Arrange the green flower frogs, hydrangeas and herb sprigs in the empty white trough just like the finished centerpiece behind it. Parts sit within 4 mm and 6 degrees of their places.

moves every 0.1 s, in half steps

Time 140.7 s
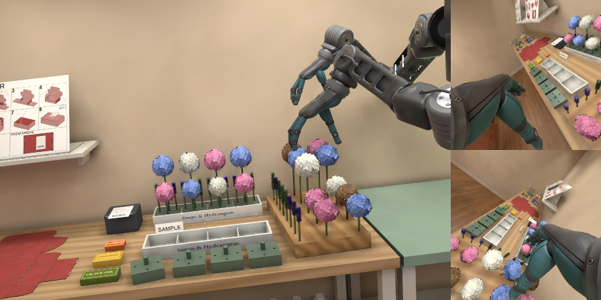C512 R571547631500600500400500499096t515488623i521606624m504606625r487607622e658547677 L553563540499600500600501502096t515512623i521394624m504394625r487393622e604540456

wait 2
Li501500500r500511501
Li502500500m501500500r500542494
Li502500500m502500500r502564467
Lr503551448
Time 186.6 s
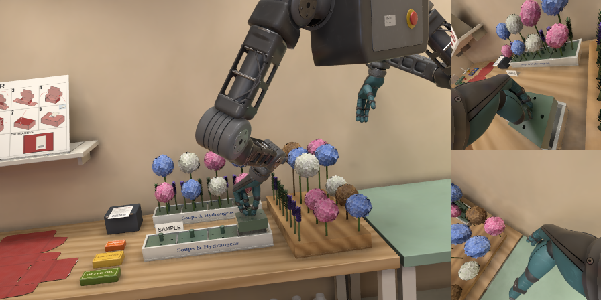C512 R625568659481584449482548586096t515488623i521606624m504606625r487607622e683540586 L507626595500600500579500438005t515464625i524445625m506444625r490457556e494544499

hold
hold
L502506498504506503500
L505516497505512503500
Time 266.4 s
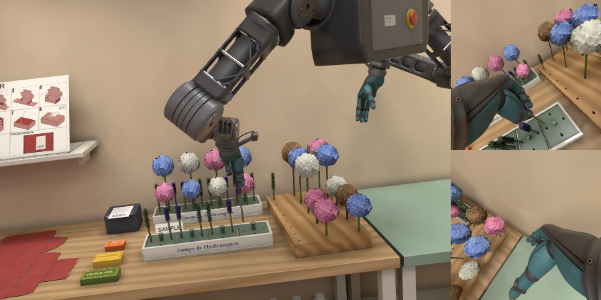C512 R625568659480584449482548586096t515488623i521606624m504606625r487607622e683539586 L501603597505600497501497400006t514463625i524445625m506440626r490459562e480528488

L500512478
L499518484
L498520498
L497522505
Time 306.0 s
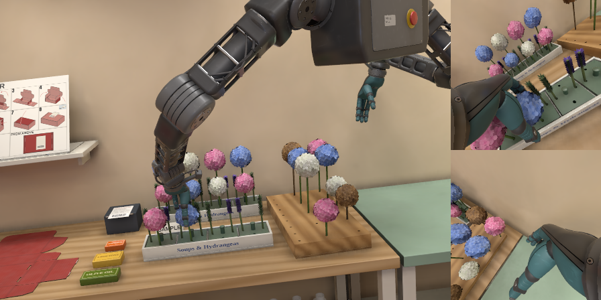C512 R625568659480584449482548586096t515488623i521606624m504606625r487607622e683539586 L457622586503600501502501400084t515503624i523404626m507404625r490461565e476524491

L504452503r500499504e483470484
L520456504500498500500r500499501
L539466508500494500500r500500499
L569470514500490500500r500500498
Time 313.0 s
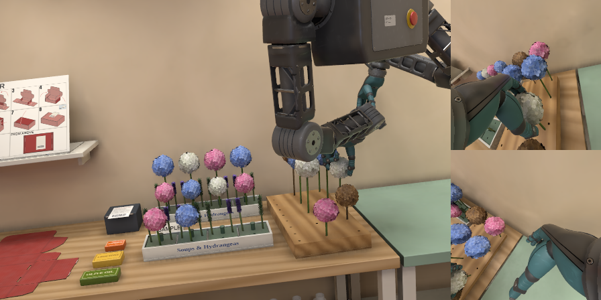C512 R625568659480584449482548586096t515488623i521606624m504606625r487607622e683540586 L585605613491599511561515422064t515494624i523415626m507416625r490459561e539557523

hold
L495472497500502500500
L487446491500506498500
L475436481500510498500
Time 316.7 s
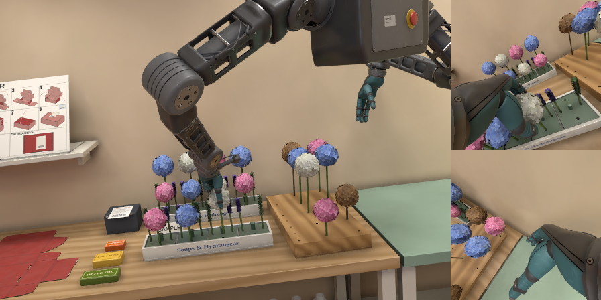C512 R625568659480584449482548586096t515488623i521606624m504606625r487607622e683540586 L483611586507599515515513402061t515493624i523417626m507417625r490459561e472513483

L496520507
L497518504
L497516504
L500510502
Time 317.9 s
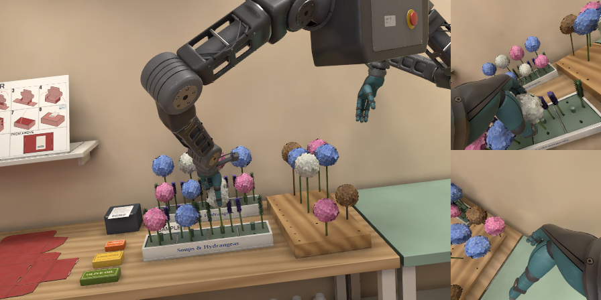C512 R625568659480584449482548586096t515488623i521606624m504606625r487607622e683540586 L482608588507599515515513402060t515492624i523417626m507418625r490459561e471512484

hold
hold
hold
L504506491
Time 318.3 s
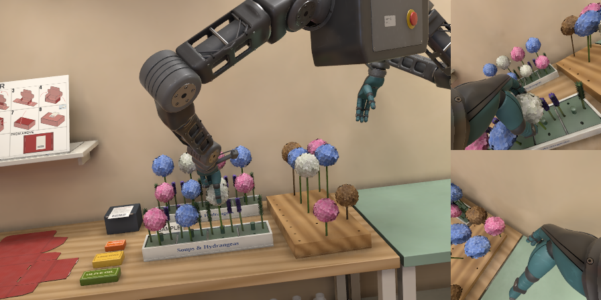C512 R625568659480584449482548586096t515488623i521606624m504606625r487607622e683540586 L482607588507599515515514402059t515492624i523417626m507418625r490459561e471511484

L507512483
L504518489t501496500m499503500
L498520502
L496520507
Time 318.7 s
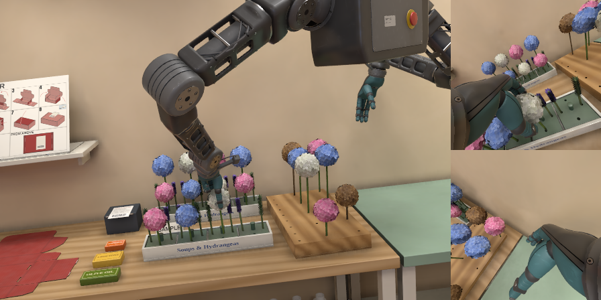C512 R625568659480584449482548586096t515488623i521606624m504606625r487607622e683540586 L483611586507599515515514402059t515492624i523417626m506418625r490459561e472513483

L496520507
L497518505
L497516504
hold
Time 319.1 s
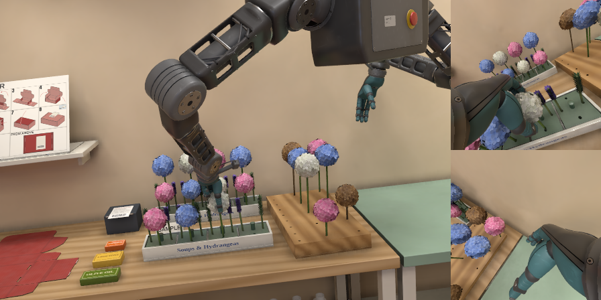C512 R625568659480584449482548586096t515488623i521606624m504606625r487607622e683540586 L482615587507599515515513402057t516490624i523418626m506419625r490459561e473516485

L500504500t500496500i500503500m501502500
Lt499496500m501502500
Li500503500
L500496500t499496500m500503500
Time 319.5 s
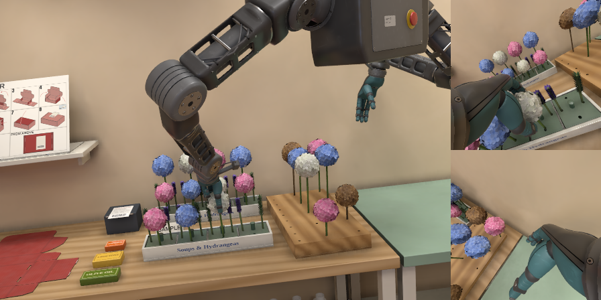C512 R625568659480584449482548586096t515488623i521606624m504606625r487607622e683540586 L482615587507599515515513402055t515490624i524419626m507420625r490459561e473516485

L502476502i500503500
L501458504t500495500
L500466502t501495500
hold
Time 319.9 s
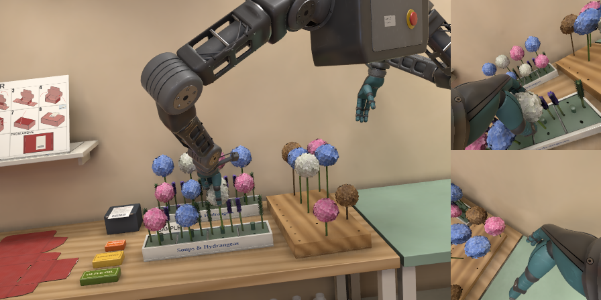C512 R625568659480584449482548586096t515488623i521606624m504606625r487607622e683540586 L482609588507599515515513402054t515489624i524420626m506421626r490459561e471512484

L502500500
hold
hold
hold
L498504491
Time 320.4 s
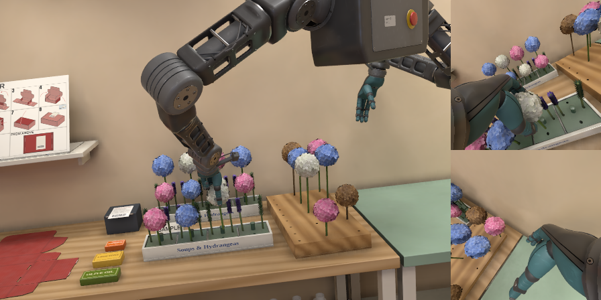C512 R625568659480584449482548586096t515488623i521606624m504606625r487607622e683540586 L482609588507599515515514402054t515489624i524420626m506421626r490459561e471512484

L497510485
L496518491
L496520501
L496520507
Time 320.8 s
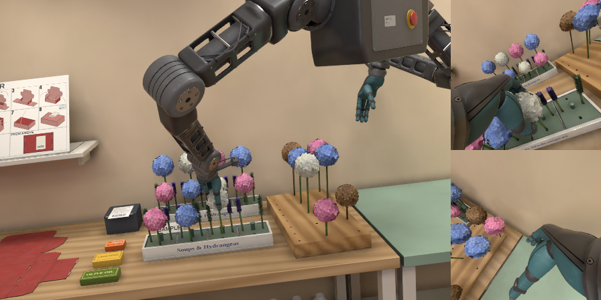C512 R625568659480584449482548586096t515488623i521606624m504606625r487607622e683540586 L481613586507599515515513402054t515489624i524420626m506421626r490459561e472514483

L497522505
L499520506
L497516504
hold
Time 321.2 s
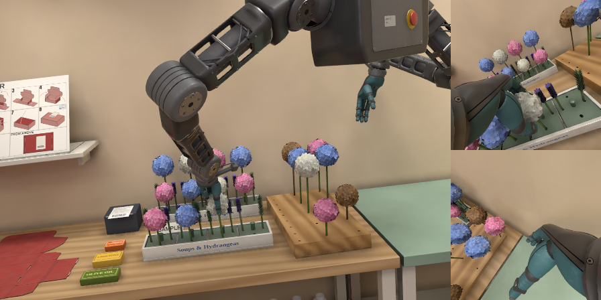C512 R625568659480584449482548586096t515488623i521606624m504606625r487607622e683540586 L481616587507599514515513402054t515489624i524420626m506421626r490459561e473517485

hold
hold
L500484500
L500470500
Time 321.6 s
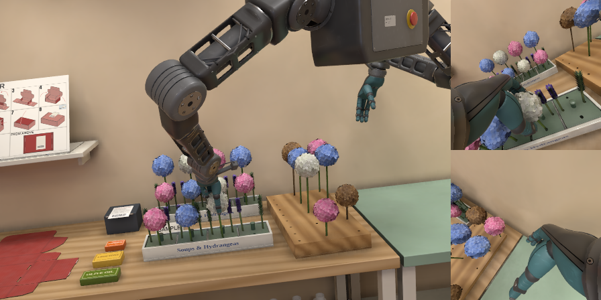C512 R625568659480584449482548586096t515488623i521606624m504606625r487607622e683540586 L481615587507599515515513402054t515489624i524420626m506421626r490459561e473516485

L500466502
L504470503
L505480503
hold
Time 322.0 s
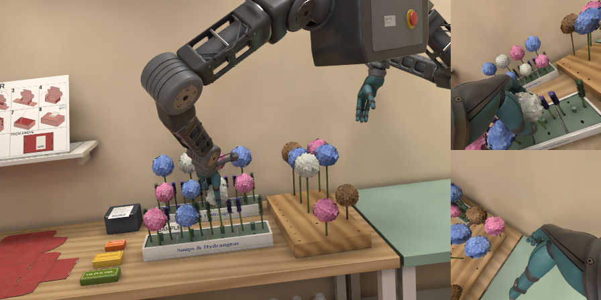C512 R625568659480584449482548586096t515488623i521606624m504606625r487607622e683540586 L482609588507599515515513402054t515489624i524420626m506421626r490459561e471512484

hold
hold
L499506494
L502510490
L500516492
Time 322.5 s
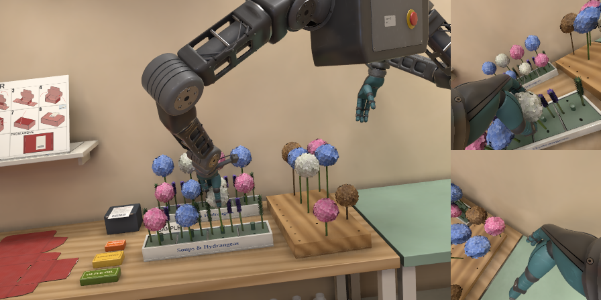C512 R625568659480584449482548586096t515488623i521606624m504606625r487607622e683540586 L482611587507599515515513402054t515489624i524420626m506421626r490459561e472513483

L498520502
L496522507
L496522507
L497518505
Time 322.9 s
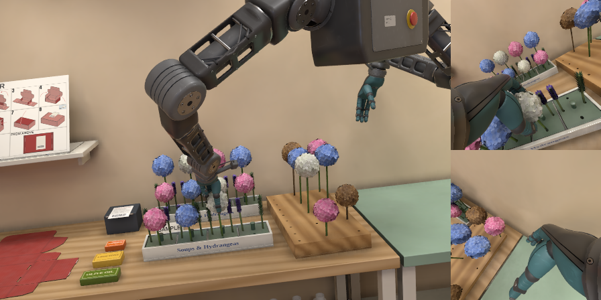C512 R625568659480584449482548586096t515488623i521606624m504606625r487607622e683540586 L481615588507599515515513402053t515489624i524420626m506421626r490459561e472516485

L499514504
L500508502t500495499i499504499m500503499
Lt500496500m500503499
Lt500496500
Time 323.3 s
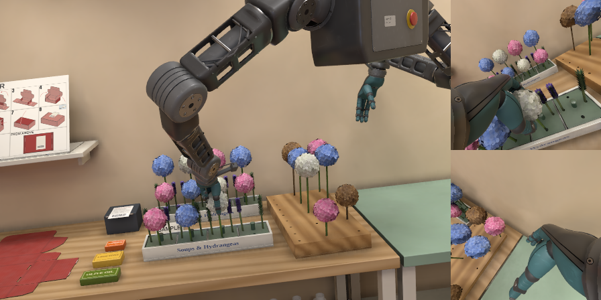C512 R625568659480584449482548586096t515488623i521606624m504606625r487607622e683540586 L481617588507599515515513402049t516486624i523422625m506423625r490459561e473517486

Li500504500
L500496498
L501476496
L501458496
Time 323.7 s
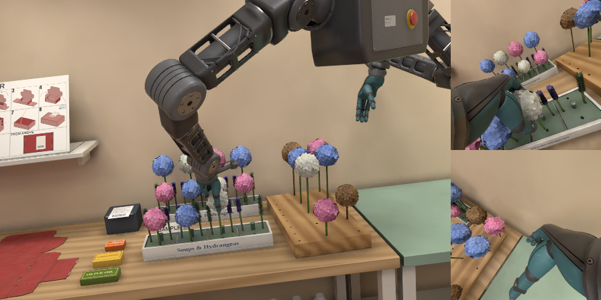C512 R625568659480584449482548586096t515488623i521606624m504606625r487607622e683540586 L481613588507599515515514402049t516486624i524422625m506424625r490459561e472516485

L500468498
hold
L502500500
hold
L502500498
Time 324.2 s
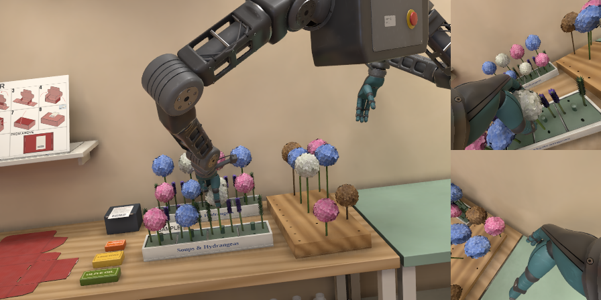C512 R625568659480584449482548586096t515488623i521606624m504606625r487607622e683540586 L481610587507599515515513402048t515486624i524422625m506424625r490459561e471513484

L507504497e502502500
L511510496e504506499
L508516500e505512503
L502520502e505514507
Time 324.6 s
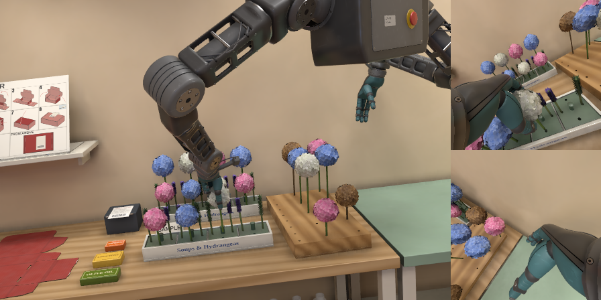C512 R625568659480584449482548586096t515488623i521606624m504606625r487607622e683540586 L483612587507599515515513402048t515486624i524422625m506424625r490459561e472514484

L496520507e504514509
L495520507e504514511
L497518505e504512509
L498514502e503508505
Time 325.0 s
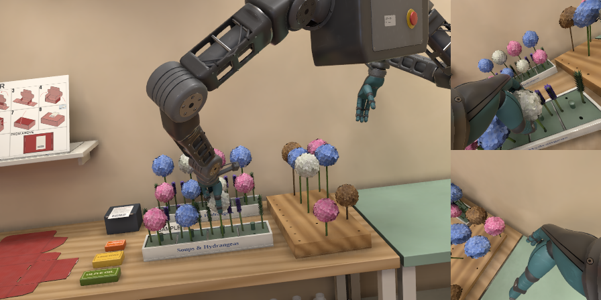C512 R625568659480584449482548586096t515488623i521606624m504606625r487607622e683539586 L482617588507599515515513402048t515486624i524422625m506424625r490459561e473517486

L498508500t500496500m500503500e502506502
L500504500e502504500
Lt500496500e502502500
Li500503500m500501500
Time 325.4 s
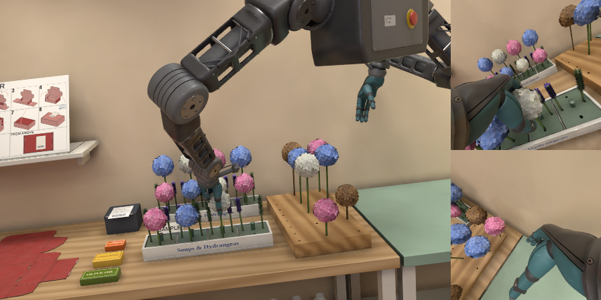C512 R625568659480584449482548586096t515488623i521606624m504606625r487607622e683539586 L482618588507599515515513402045t516485624i524423625m506427625r490459561e473518486

Lm500501500
L500498500
L500496498
L500496498
L499498496
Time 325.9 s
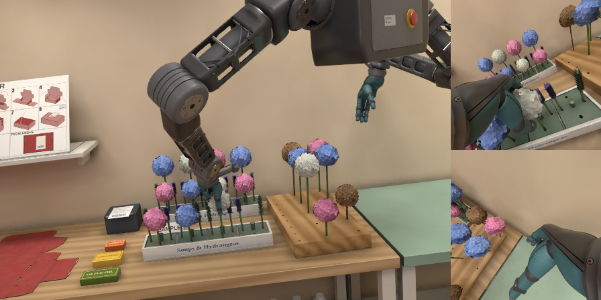C512 R625568659480584449482548586096t515488623i521606624m504606625r487607622e683539586 L482617588507599515515513402044t515484625i524423626m506427625r490459561e473518486

hold
hold
hold
L502500500
L502502500
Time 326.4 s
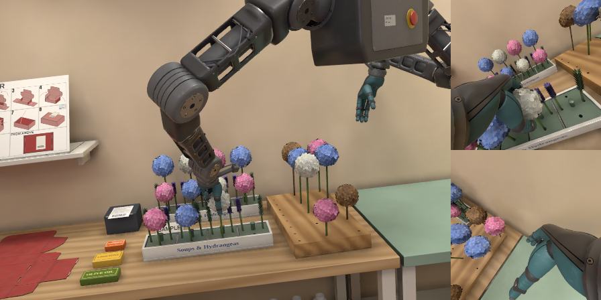C512 R625568659480584449482548586096t515488623i521606624m504606625r487607622e683539586 L482617588507599515515513402044t515484625i524423626m506427625r490459561e473517486

L502508500
L500512500
L502508500
hold
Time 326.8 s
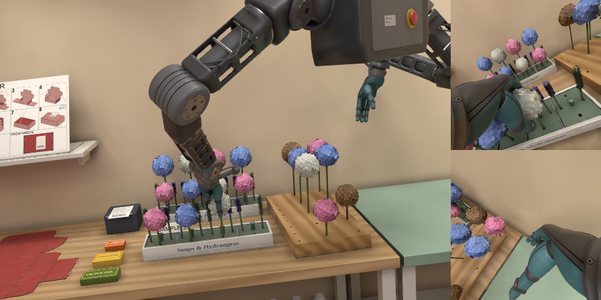C512 R625568659480584449482548586096t515488623i521606624m504606625r487607622e683539586 L482619588507599515515513402044t515484625i524423626m506427625r490459561e474519486

hold
hold
L498510500502500500500
L498520500502502500500
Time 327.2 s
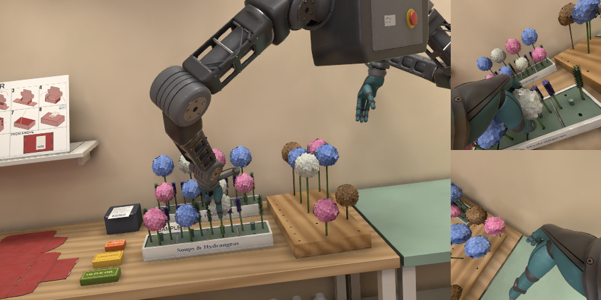C512 R625568659480584449482548586096t515488623i521606624m504606625r487607622e683539586 L482620587507599515514514402044t515484625i524423626m506427625r490459561e474519486

L498524500502504500500
L496524501
L498524502502502500500
L498522502504502501500
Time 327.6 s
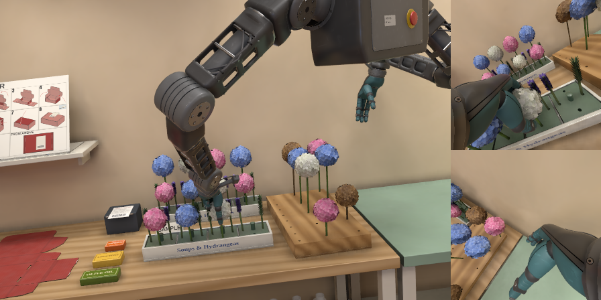C512 R625568659480584449482548586096t515488623i521606624m504606625r487607622e683539586 L481625588507598516512515402044t515484625i524423626m506427625r490459561e476523488

L498514500
L500504500500502500500
Lt501496500i499504500m500501500
hold
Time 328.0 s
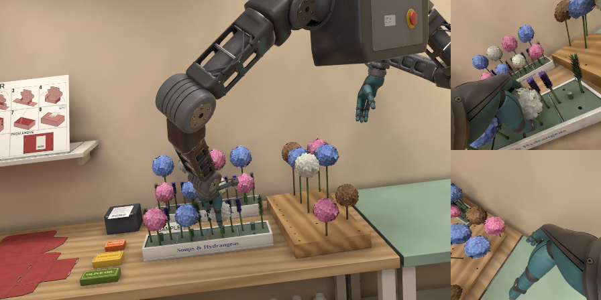C512 R625568659480584449482548586096t515488623i521606624m504606625r487607622e683539586 L481626588507598517511516402043t516483625i524424626m506428625r490459561e477524488

hold
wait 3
Lt500497500i500503500
Lt500499500i500501500
Lt500501500i500499500m500499500
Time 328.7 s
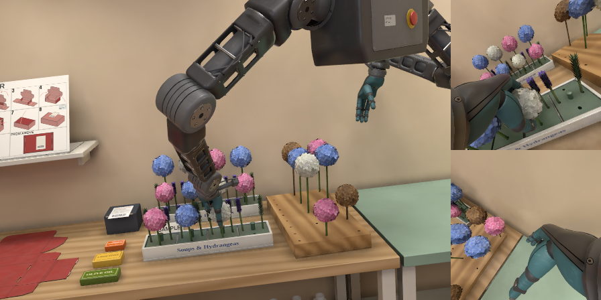C512 R625568659480584449482548586096t515488623i521606624m504606625r487607622e683539586 L481626588507598517511516402043t516484625i524423626m506428625r490459561e477524488

Lt500503500i500497500m500497500
Lt500505500i500495500m500494500
Lt500516499i500485499m500482500r500500502
Lt500523499i500480499m500474500r500501504
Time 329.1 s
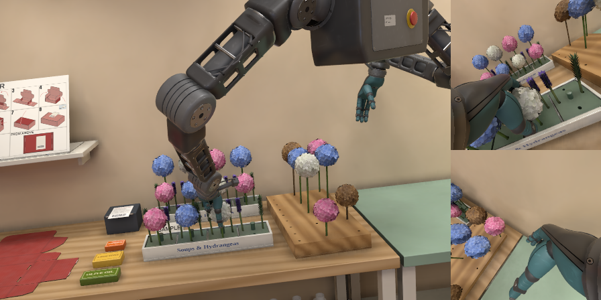C512 R625568659480584449482548586096t515488623i521606624m504606625r487607622e683539586 L481626588507598517511516402065t516494625i524413626m506416625r490459562e477524488

Lt500517500i500484500r500501504
Li500490500
Li500497500r500500502
L500498500
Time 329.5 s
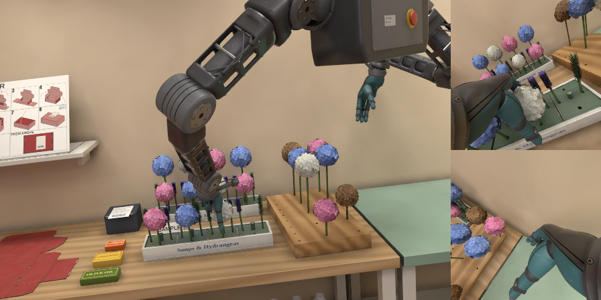C512 R625568659480584449482548586096t515488623i521606624m504606625r487607622e683539586 L481626588507598517511516402093t515507625i524399626m506400625r490460566e477524488

L499480496
L497460493
L497466495
hold
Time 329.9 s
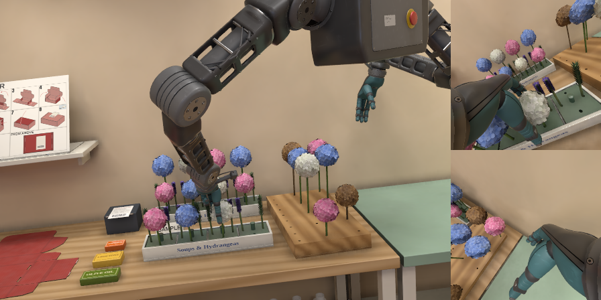C512 R625568659480584449482548586096t515488623i521606624m504606625r487607622e683539586 L481621587507598517511516402093t515507625i524399625m506400625r490460566e475519486

hold
hold
hold
L526482503500508502500t500497500i500505500m500504501
L554462505497518504500t500496500
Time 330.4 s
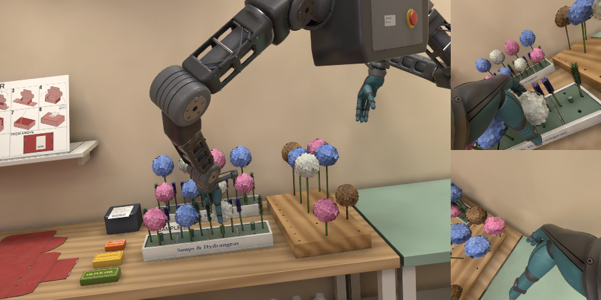C512 R625568659480584449482548586096t515488623i521606624m504606625r487607622e683539586 L481620587507598516511516402092t515507625i524400625m506400625r490460566e474519486

L576454505497526504500m500504500
L589456503495528505500e474468519
L599464495495530505500t500497501i500502501m500503500r500500498e479476522
L602470490497530504500t499498500i500501500m500501500r500500499
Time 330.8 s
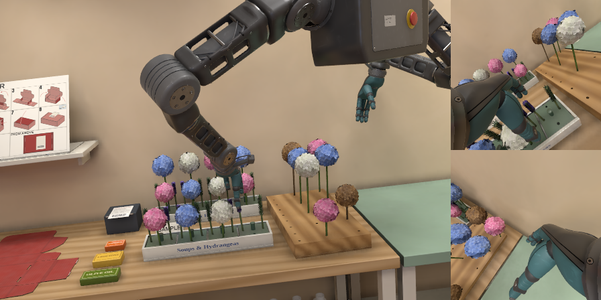C512 R625568659480584449482548586096t515488623i521606624m504606625r487607622e683540586 L501610587506599512489513401083t516503625i524405626m506405625r490460566e469512489

L604478478495532503500t499500500i500499500m500499500r500500501
L604484470495532505500i500499499r500500501
L601490465495530505500m500499500
L602494461495530503500
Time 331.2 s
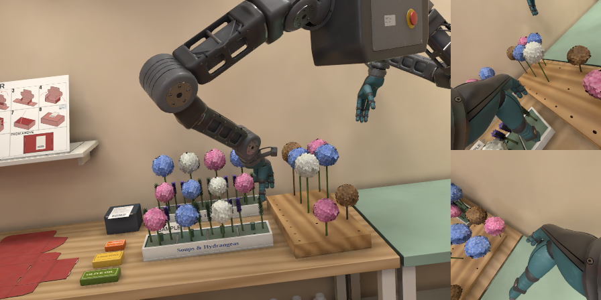C512 R625568659480584449482548586096t515488623i521606624m504606625r487607622e683539586 L520607582504600508469509406083t515502625i524405625m506404625r490460566e469513492

L599492463497532504500
L599490463497532505500e500516531
L601488463495532505500
L598486466495530505500
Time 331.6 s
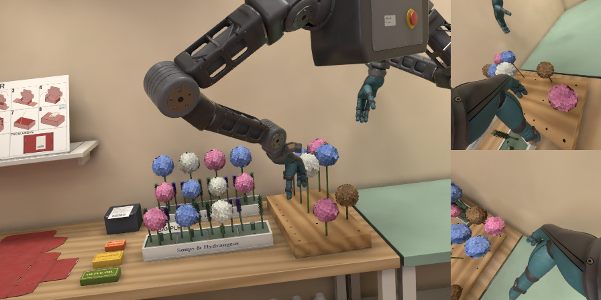C512 R625568659481584449482548586096t515488623i521606624m504606625r487607622e683540586 L542605574502600505447505415083t515502625i524405625m506404625r490460566e469517498

L588488468495526503500
L574492474495522503500
L552504484498516502500
L530516494498510500500
